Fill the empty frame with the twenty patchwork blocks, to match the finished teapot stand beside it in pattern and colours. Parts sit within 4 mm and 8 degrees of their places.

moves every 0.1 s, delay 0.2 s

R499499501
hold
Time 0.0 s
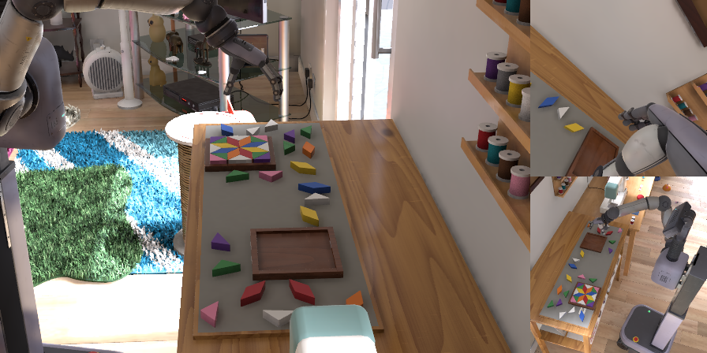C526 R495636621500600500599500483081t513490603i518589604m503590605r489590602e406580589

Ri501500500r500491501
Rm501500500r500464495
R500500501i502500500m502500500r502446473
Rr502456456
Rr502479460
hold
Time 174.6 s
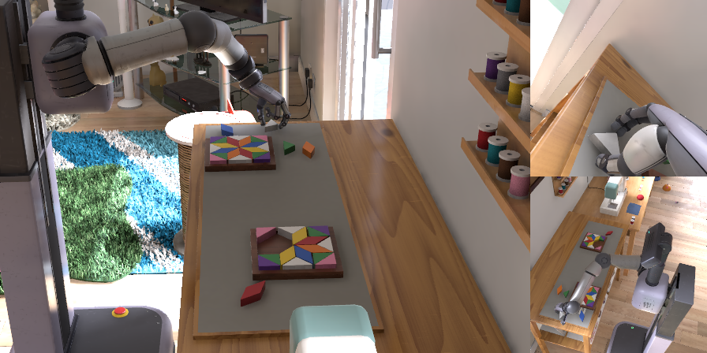C526 R505702744500600500596500471035t512515605i520563605m505563605r492534555e462624686

R499499500t500505500i500495500m500495500
Rt500505500i500495500
Rt500500499
Rt501505498i500498499m500499499r500500499
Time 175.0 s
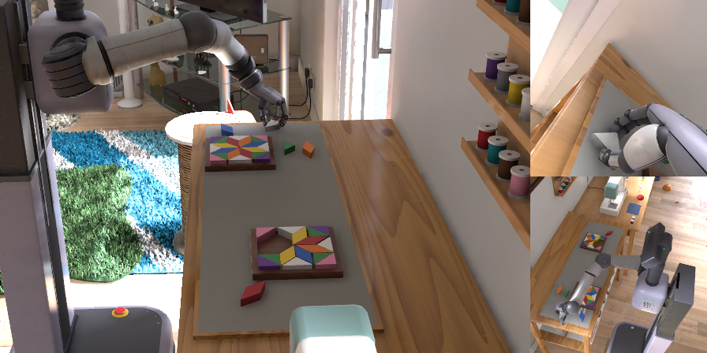C526 R505703744500600500595500470022t512522605i520556606m505557605r492534555e462625686

Rt501506498m500499499r500500498
Rt501508498i499498499m500498499r500500497e498496502
Rt500506499e495491507
R499499500r500500498e492486509
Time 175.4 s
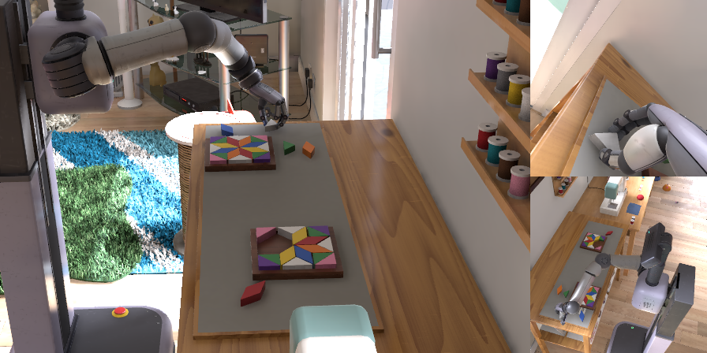C526 R505703744500600500595500470020t513523604i520555605m505556605r492534555e462624686

R499495500r500501498e495489506
R499491500500499500500e498492500
R499484500
R499478497
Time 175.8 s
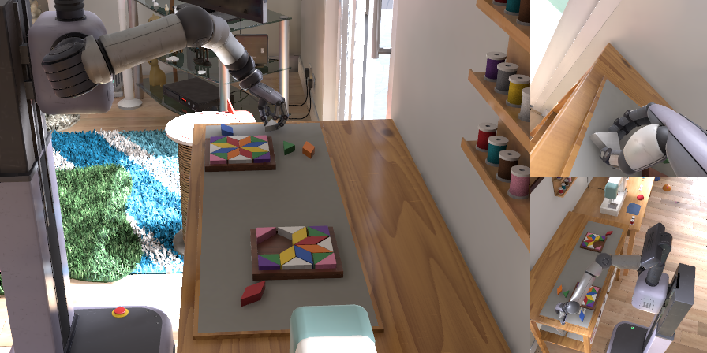C526 R505702744500600500595500470020t512523604i520556605m505556605r492534552e460621688

R499475487500499500500
R498477473500498500500
R498483454500497500500
R497489440500496500500e500467451
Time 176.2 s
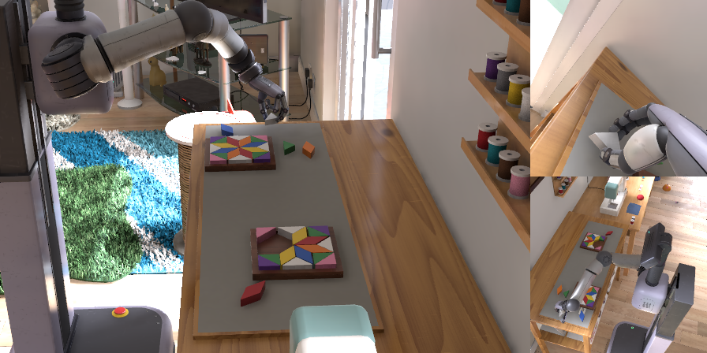C526 R505697743500600500596500471020t512523604i520556605m505556605r492535551e460618686

R497493431500496500500e497467446
R496495427500496500500e494470442
R495495426500496501500e492476439
R495496425499496501500
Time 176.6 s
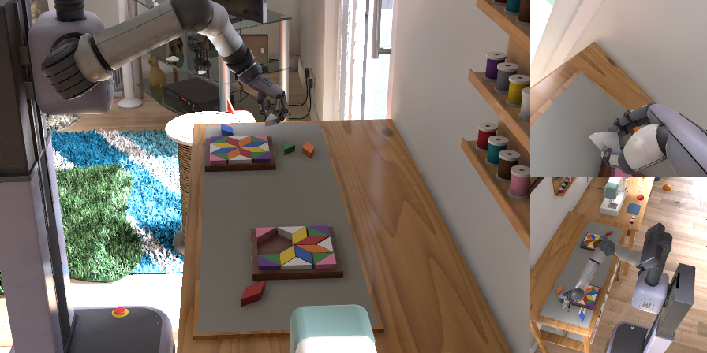C526 R505693727501600500597499475020t512523604i520556605m505556605r492535551e461608672

R495496426499495501500
R496497426499495500500
R496497426500495500500
R496498426500496500500
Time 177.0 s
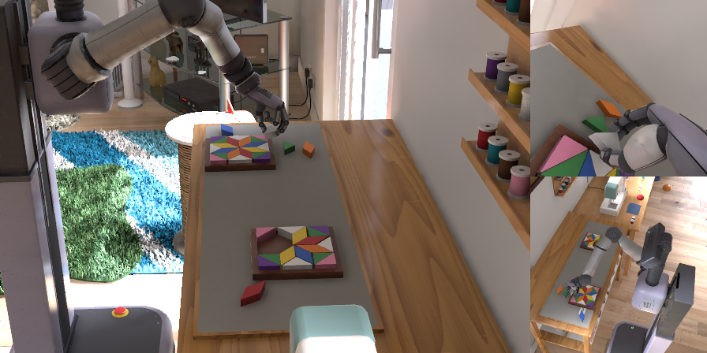C526 R504691703500600500598500479020t512523604i520556605m505556605r492535551e458601653

R496498426500496501500
R495499427500496501500e467502439
R495499427500495500500e463505441
R495500428500495500500e460508444
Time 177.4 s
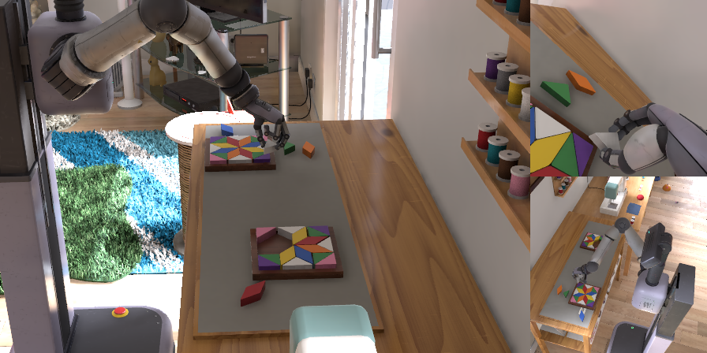C526 R504691680501600500599499484020t512523604i520556605m505556605r492535551e451598633

R496500427500495500500e457509450
R496500428500495500500e456509457
R496501427499496500500e458507465
R496501427499496500500e461504473
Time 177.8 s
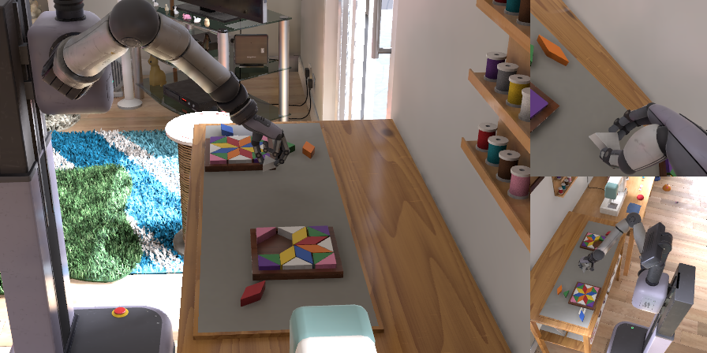C526 R503691657500600500599500489020t512523604i520556605m505556605r492535551e439600615

R496502427499496500500e467499483
R496502428500495500500e477491494
R496503428500495501500
R497502428500496500500
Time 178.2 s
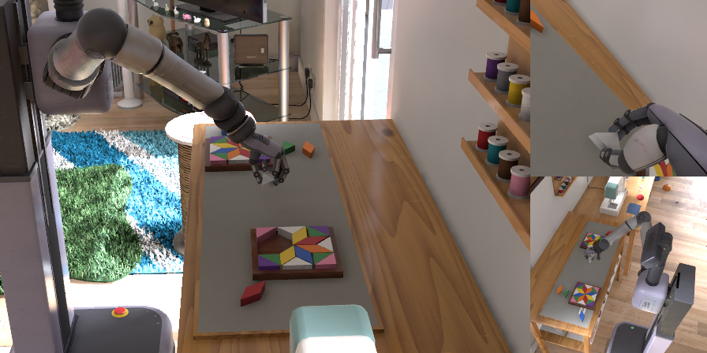C526 R502691634500600500600500494020t512523604i520556605m505556605r492535551e426602605

R499500426499496499500e540468555
R500498427498496498500e543485547
R499498430498496499500e535504525
R497500436499496500500e525516506
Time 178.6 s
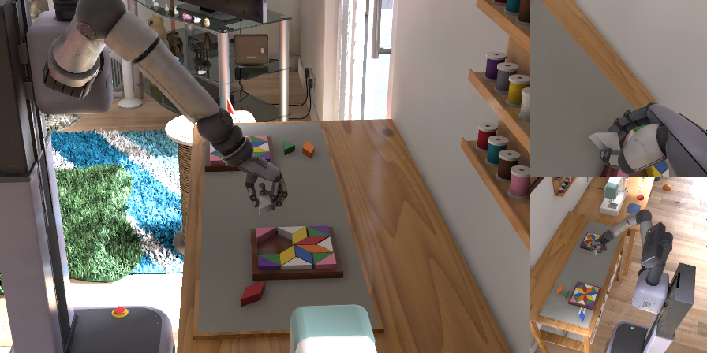C526 R501693611499600501600501499020t512523604i520556605m505556605r492535551e429593614

R497504447500496500500
R497507461
R498506477
R498504488
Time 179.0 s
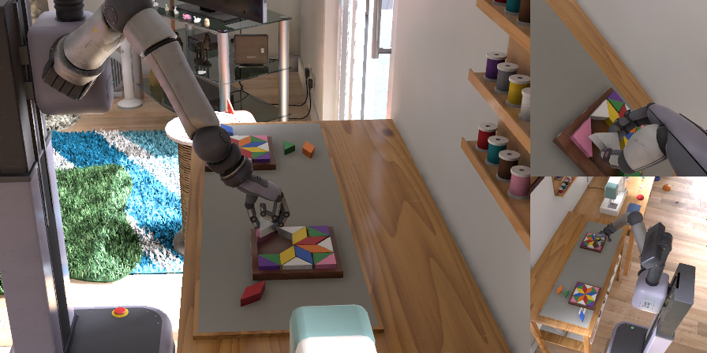C526 R501693590500600499600500503020t512523604i520556605m505556605r492535551e438595620

hold
hold
hold
hold
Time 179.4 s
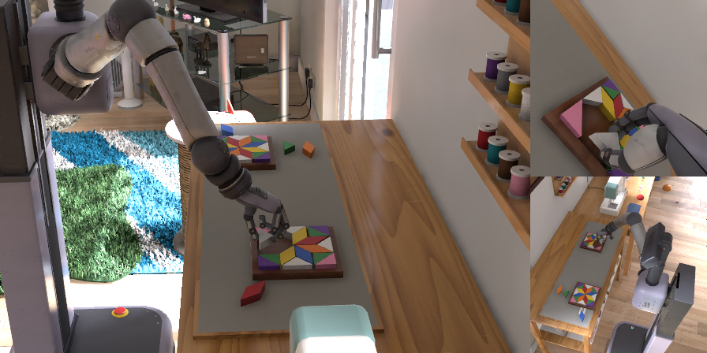C526 R500695584500600500600500505020t512523604i520556605m505556605r492535551e439599617

R500499501
hold
R501499502
hold
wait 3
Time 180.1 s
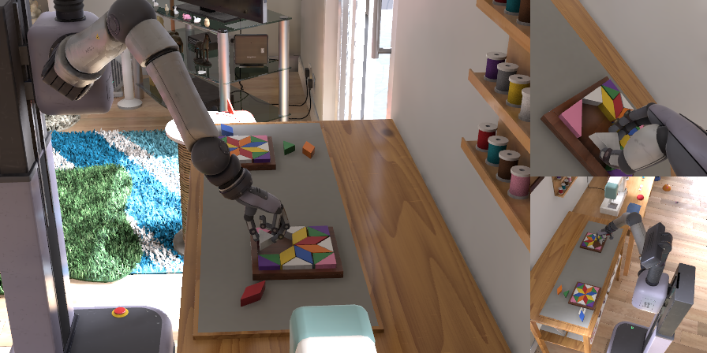C526 R501695584500600500600500505020t512523604i520556605m505556605r492535551e440599617

R499499501500499500500
R498500502
R497501502500498500500
R498503502
R499506501
R499509501500500500500
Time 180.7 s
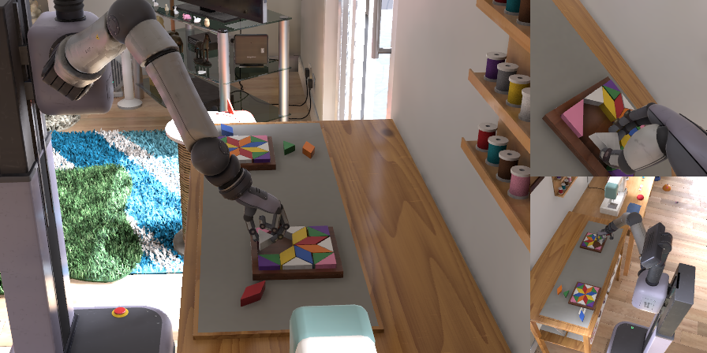C526 R500695584500600500600500506020t512523604i520556605m505556605r492535551e439599617

R499510501
R499509501
R498507501
R498504501
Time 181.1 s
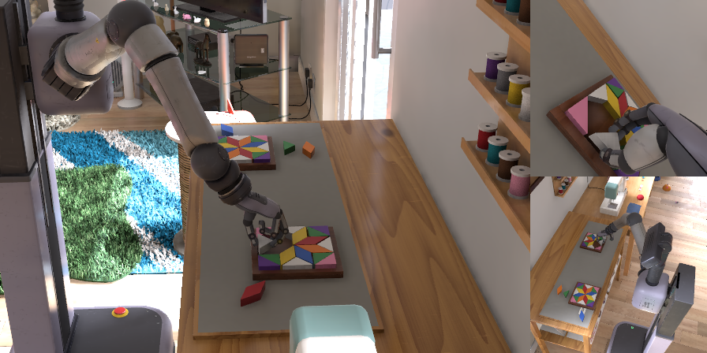C526 R500698584500600500600500506020t512523604i520556605m505556605r492535551e439601616

R497503501
hold
hold
hold
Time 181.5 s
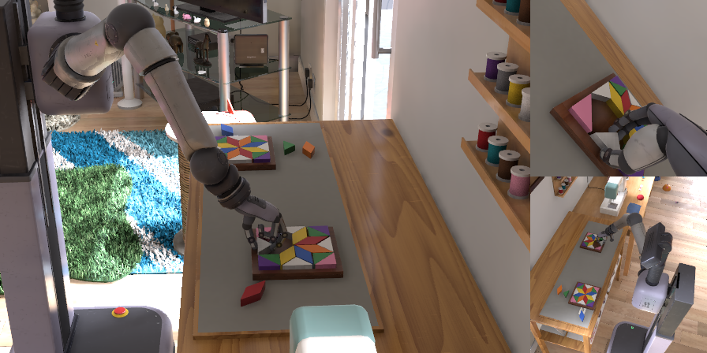C526 R500700584500600500600500506020t512523604i520556605m505556605r492535551e439602614

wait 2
Rt500503499r500500499
Rt500501500i500499500m500499500r500500499
Rt500499500i500501500m500501500r500500501
R499498501t500498500i500502500m500502500r500500501
R499496501t500496500i500504500m500504500
R500494500t500495500i500504500m500504500
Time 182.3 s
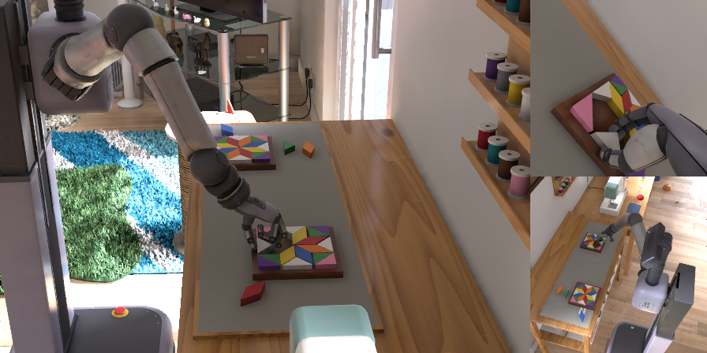C526 R499700584500600500600500506022t512523604i520557606m505557605r492535551e439602614

R500490500t500491500i500509500m500508500r500500502
R499486499i500507500r500499503
R498484492500503500500r500499503
R497484482500505500500r500499502
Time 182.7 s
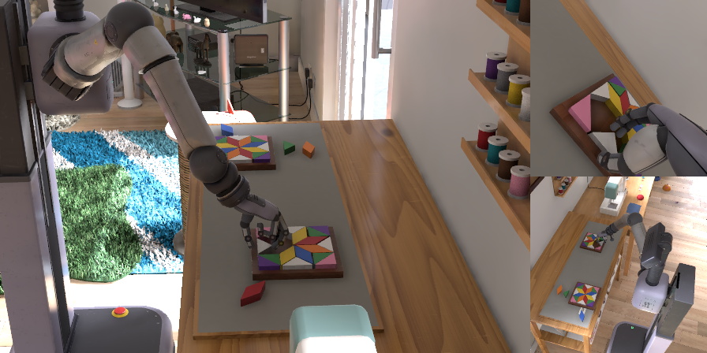C526 R499699584500600500600500506035t512516604i520564606m505564605r492535552e439601615

R495488467500509500500r500500502e505504500
R494491455500511500500e506511496
R493495447500513500500e507518492
R492497444500514500500
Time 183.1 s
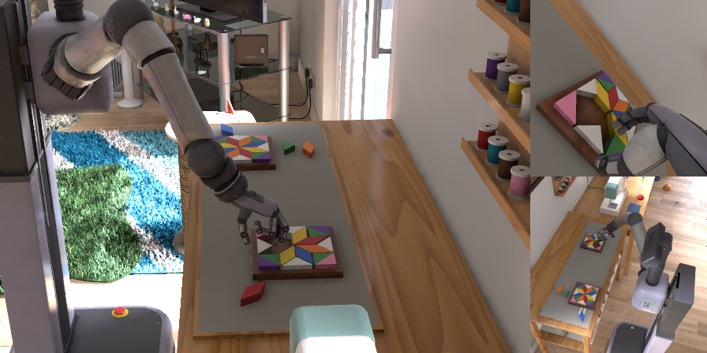C526 R498694578500600500600500500041t512513604i520566606m505567605r492534555e439600616

R492500445500514500500
R493501449500513500500
R494505458499511500500
R495507469499508500500
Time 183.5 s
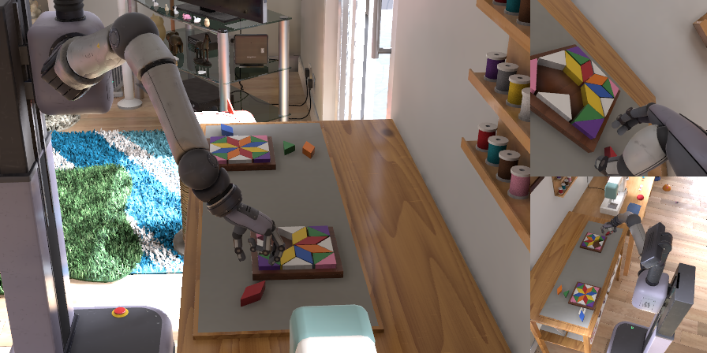C526 R496694561500600501599500486041t512513604i520567606m505567605r492534556e441606613

R497506481499505500500
R498503491
hold
hold
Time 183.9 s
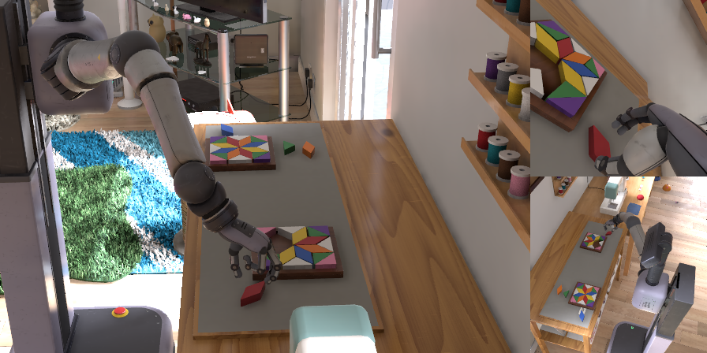C526 R495696551500600500597500478041t512513604i520567606m505567605r492534556e441613609

hold
R500506501
R500513501
R500517501
R500516501
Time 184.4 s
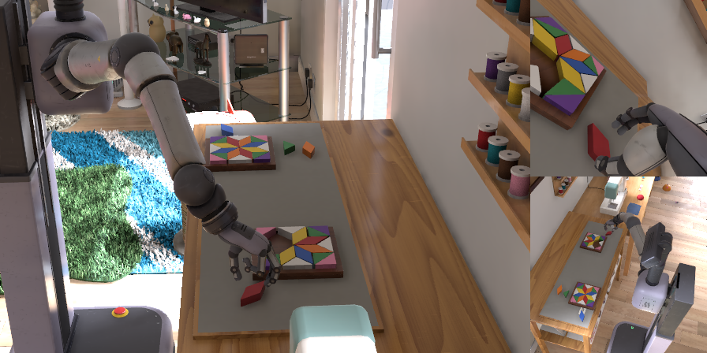C526 R495697550500600500597500477041t512513604i520567606m505567605r492534556e441614609

R500511501
R499507502
hold
hold
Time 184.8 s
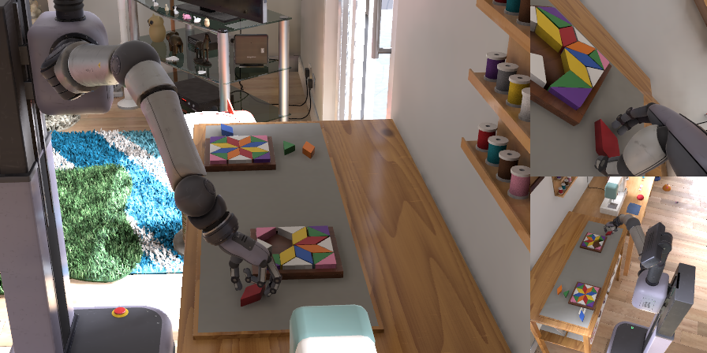C526 R495702550500600500597500477041t512513604i520567606m505567605r492534556e441617607

R500500501
hold
hold
hold
Rt500504500i500496500m500496500
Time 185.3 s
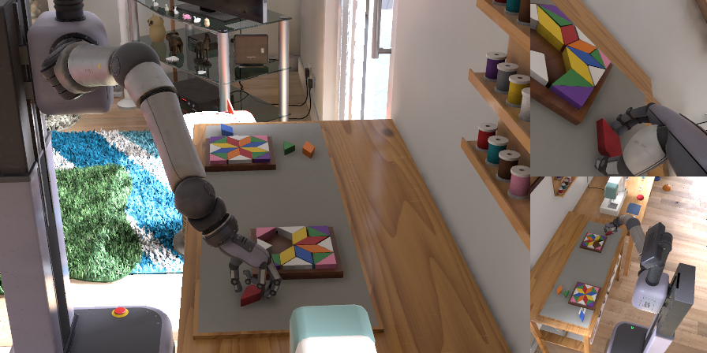C526 R495703550500600500597500477041t512513604i520567606m505567605r492534556e441618607

Rt500505500i500495500m500495500
Ri500495500m500495500
Rt500504500i500494500m500495500
Rt500504500i500494500m500495500
Ri500494500m500495500
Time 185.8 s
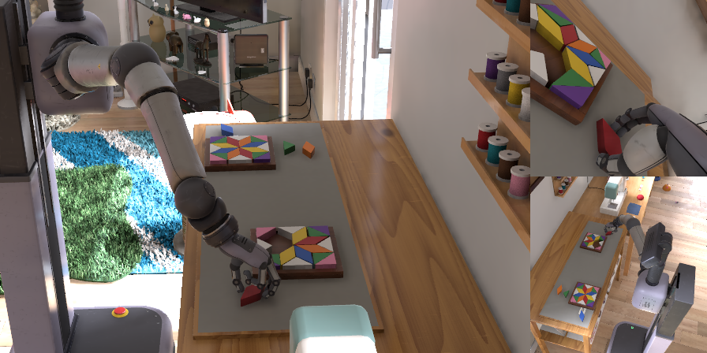C526 R495703550500600500597500477033t512516604i520562606m505562605r492534556e441618607

Rt500504500i500494500m500495500
Rt500501500i500498500m500499500
Rt501506499i499497499m500499499r500500499
Rt501507499m500499499r500500497
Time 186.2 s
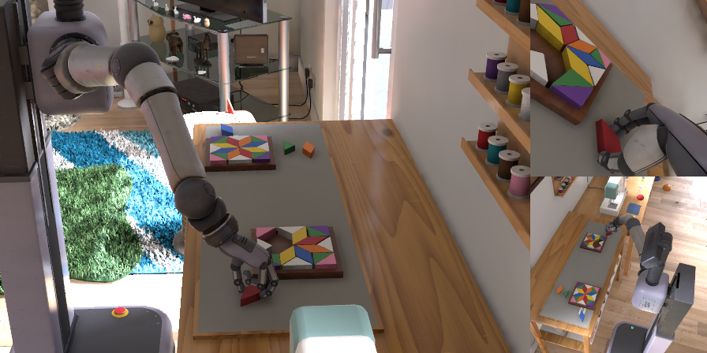C526 R495703550500600500597500477026t512518605i520557606m505557606r492534556e441618607

R499498501t501509499i499495499m500496499
R499495501t501508499
R499491501r500500498
R500484501r500500498
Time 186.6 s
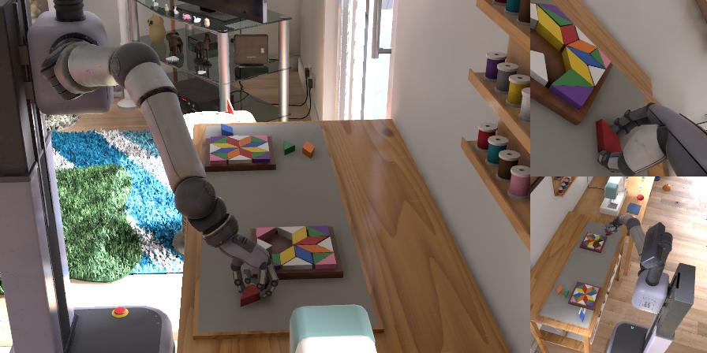C526 R495703550500600500597500477025t512519605i520557606m505558605r492534553e441618607

R501478503500501500500
R504474512498505501500m500497499r500501498e508477517
R507474523497510502500
R511479534496516504500
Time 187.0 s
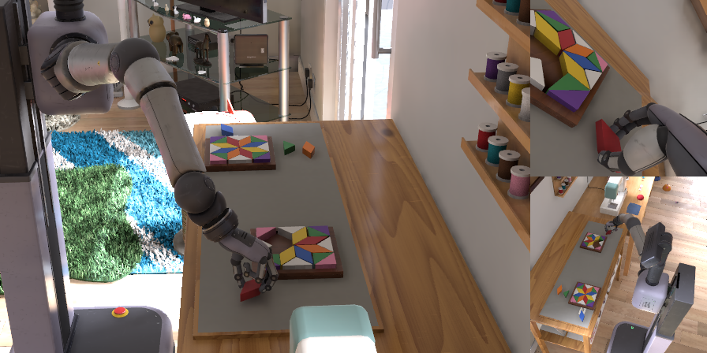C526 R495699550500600500597500477025t512519605i520557606m505557605r492534551e441615608

R513486541495519505500
R514492544495521506500
R514496545494522506500
R514499546495522506500
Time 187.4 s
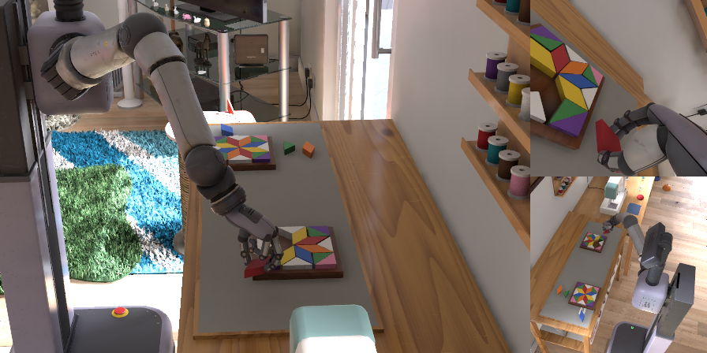C526 R498693559497600497593502464025t512519605i520556606m505557605r492535550e446605618

R514501545495522506500
R513503540496519506500
R511505533497515505500
R507505522
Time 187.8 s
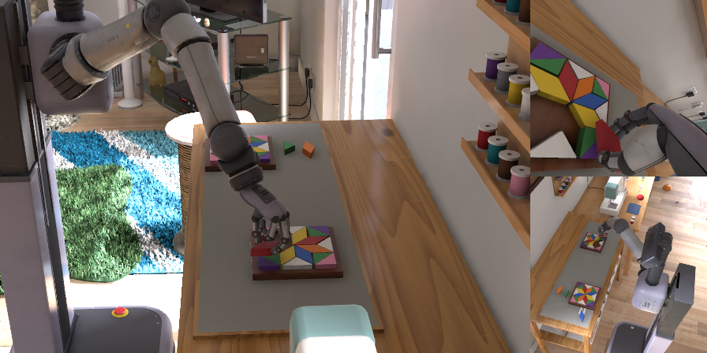C526 R503692572489599493582505443025t512519605i520556606m505557605r492535550e455603638

hold
hold
R500499502500501500500
hold
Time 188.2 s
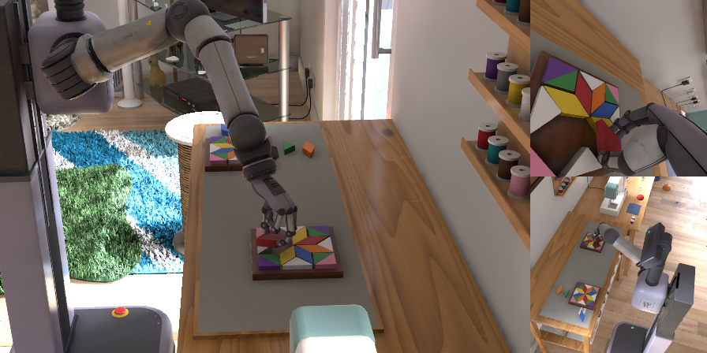C526 R505693580484598492574507433025t512519605i520556606m505557605r492535550e462609652

hold
hold
R499504500500501500500
R500509500500502500500
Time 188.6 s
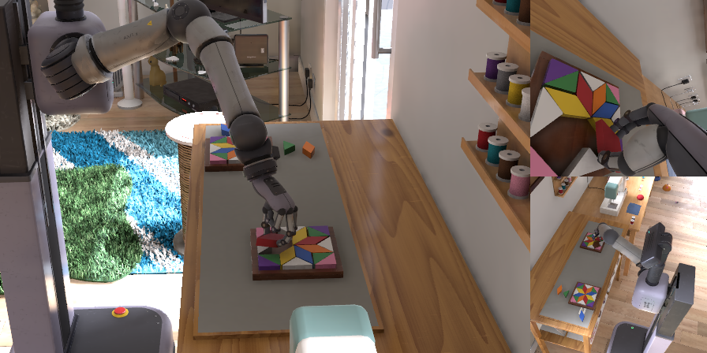C526 R505694581483598492573507432025t512519605i520556606m505557605r492535550e462609653

R503509501
R506506503
R506502503501501498500
R502501502502500495500e498496494
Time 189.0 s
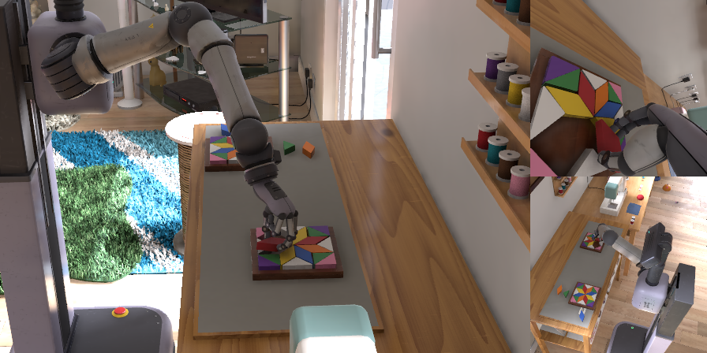C526 R506696581483598493572507431025t512519605i520556606m505557605r492535550e463611653

R498501500504500491500
R495502498505500488500e479471460
R495502498505500488500e472469449
R496502500504500490500
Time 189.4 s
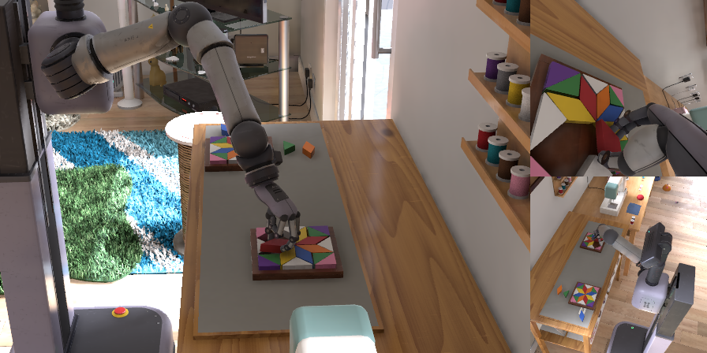C526 R507697581489599495572505431025t512519605i520556606m505557605r492535550e463611652

R497502501503500494500
hold
hold
hold
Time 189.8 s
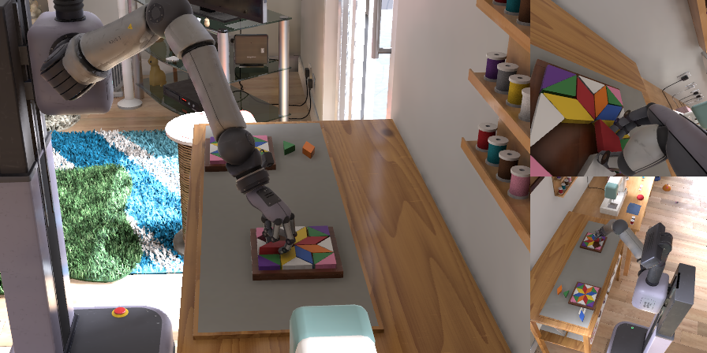C526 R506698581499600500572501431025t513519605i520556606m505557605r492535550e455602637

hold
hold
Rt500504499i500498499m500499499
Rt501500500i500500501m500499500
R500499501t500498500i500502500m500502500
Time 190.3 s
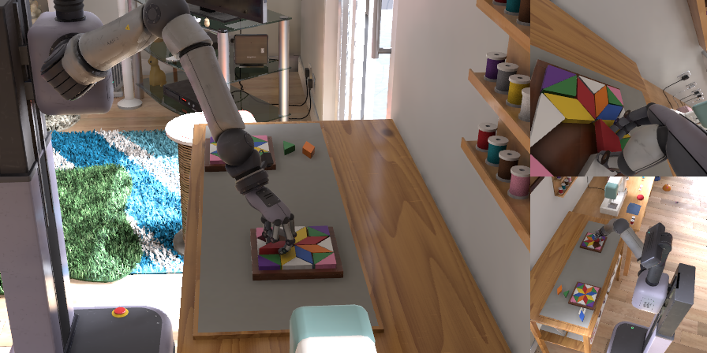C526 R506698581499600500572501431025t513519605i520556606m505557605r492535550e453601635

Rt500497500i500503500m500503500
R500497501t500497500i500505500m500505500
R500494501t500496500i500509500m500506500r500500501
R499490501t500498500i500507500m500504500r500499503
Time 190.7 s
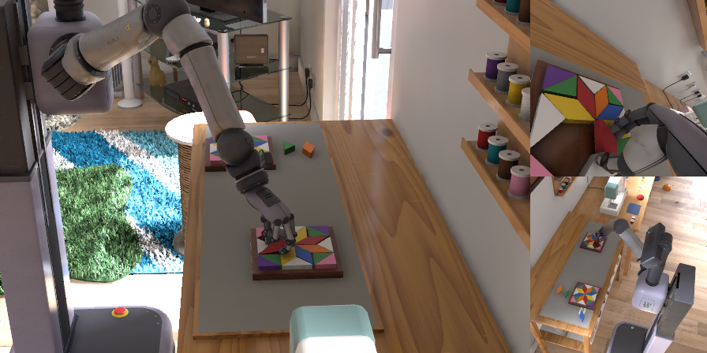C526 R506698581499600500572501431030t513516605i520558606m505559605r492535550e454601635

R499487503i500503499r500499504
R500488513500498500500t500501500r500499504
R501493525500496500500r500500503
R501497541500493500500i500499500e465476465
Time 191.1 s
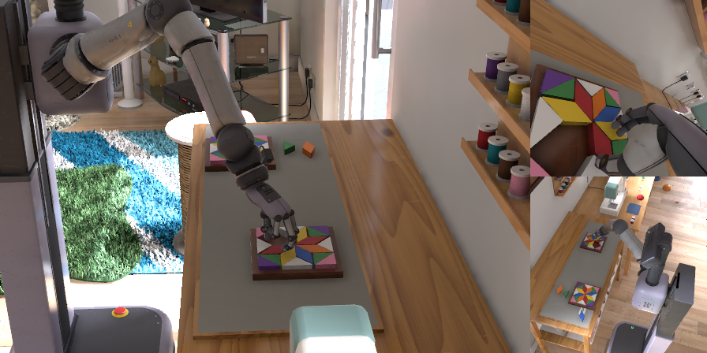C526 R506695581499600500572501431038t513514605i520565606m505564605r492534553e454601638

R502498553500490500500e458477455
R505495564500488500500e462481462
R507493571500487499500e477487483
R507493576499486499500e488490499
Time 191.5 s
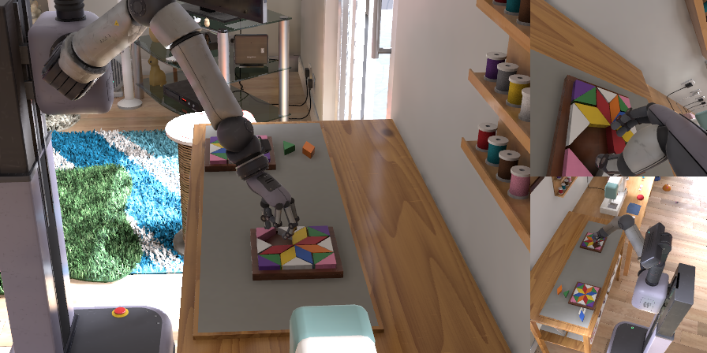C526 R507695593499600500577501436036t513515605i520564605m505564605r492534555e447595632

R506494578500486499500e496491508
R505495577500486500500e502492515
R505496577500486500500
R505497577500486500500
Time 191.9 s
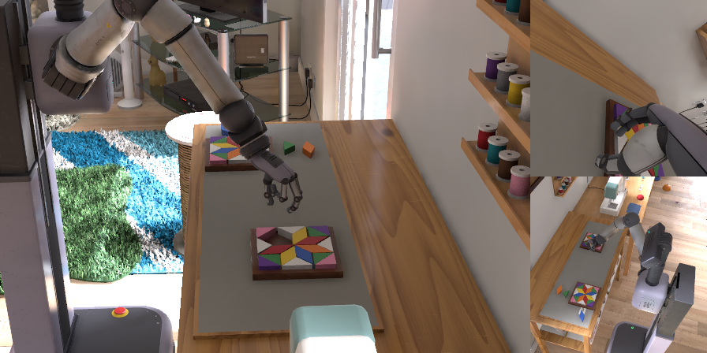C526 R509693616500600499586500448036t513515605i520564605m505564605r492534555e441591628

R505498578500486500500
R505499578501486500500
R505500577501486500500
R504501577501486500500e513502532
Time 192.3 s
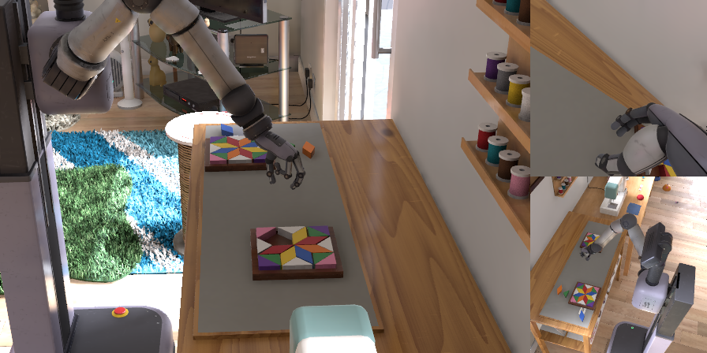C526 R511692639500600499592500461036t513515605i520564605m505564605r492534555e444589635

R504501577500486500500e513503534
R505501577500486500500
R505502578500486500500
R505502578501486500500
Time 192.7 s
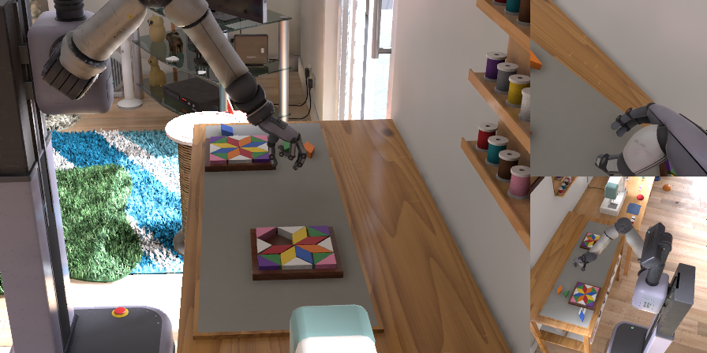C526 R512692663500600499597500475036t513515605i520564605m505564605r492534555e448589646

R504503578501486500500
R504503576501487500500
R504504572501487500500
R504505562500489499500
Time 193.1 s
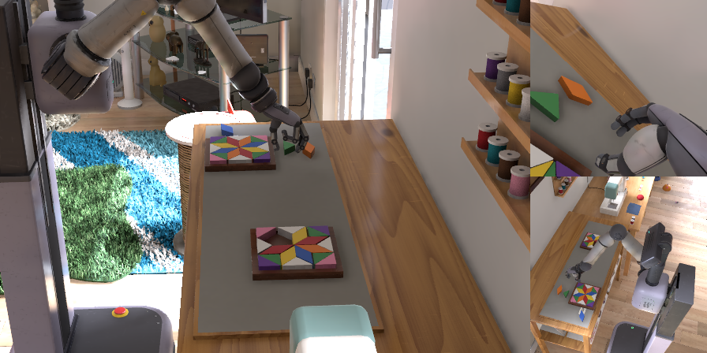C526 R514693687500600500600500490036t513515605i520564605m505564605r492534555e451591659

R503507549500491499500
R501506533
R500504518501497500500
hold
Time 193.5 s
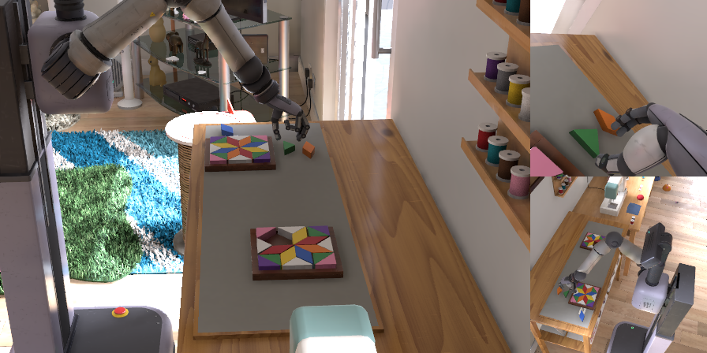C526 R515695705500600499600500502036t513515605i520564605m505564605r492534555e453595670

hold
hold
hold
hold
hold
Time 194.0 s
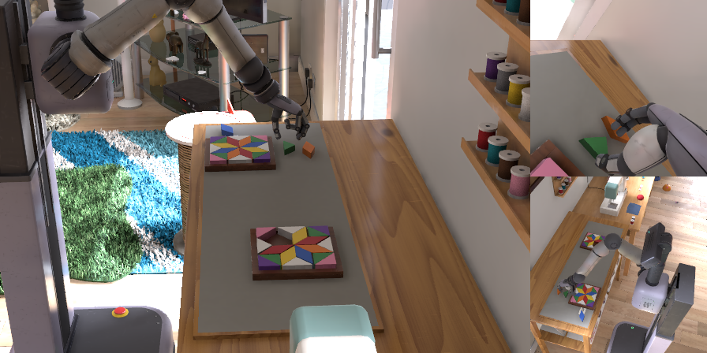C526 R515696708500600500600500503036t513515605i520564605m505564605r492534555e454597672

R499499499
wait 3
R500501500
R500507500
R500514501
R500517501
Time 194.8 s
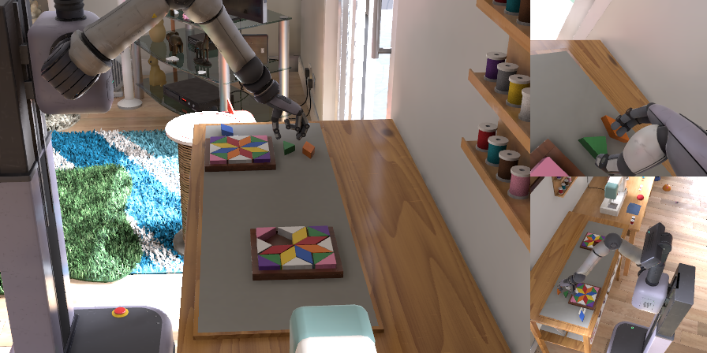C526 R515696708500600500600500503036t513515605i520564605m505564605r492534555e454597672

R500517501
R500512501
R499508501
hold
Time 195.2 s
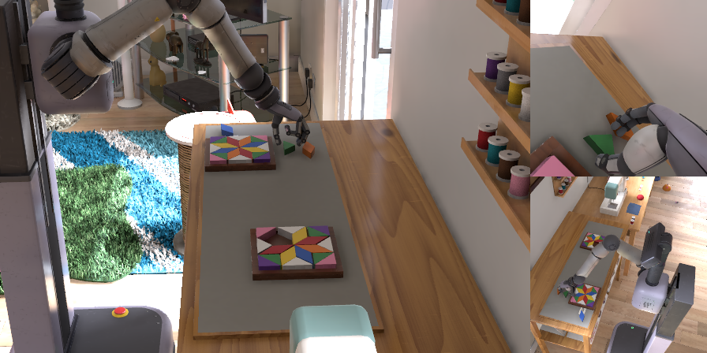C526 R515701708500600500600500503036t513515605i520564605m505564605r492534555e456600673

hold
hold
Rm500501500
hold
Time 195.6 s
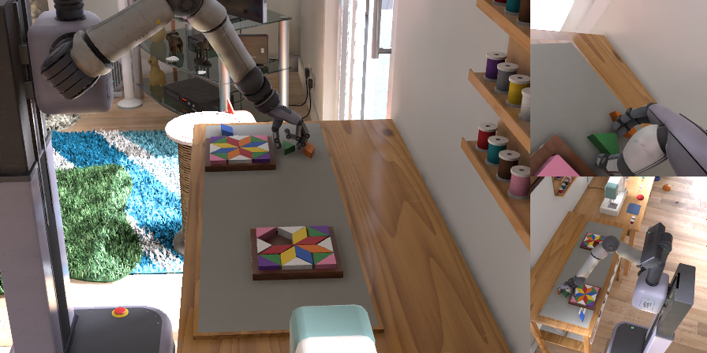C526 R515702708500600500600500503036t513515605i520564605m505563605r492534555e457601673

hold
Rt500506500i500495500m500496501
hold
Rt500506500i500495500m500495500
Rt500506500i500495500m500494500
Rt500506500i500495500m500494500
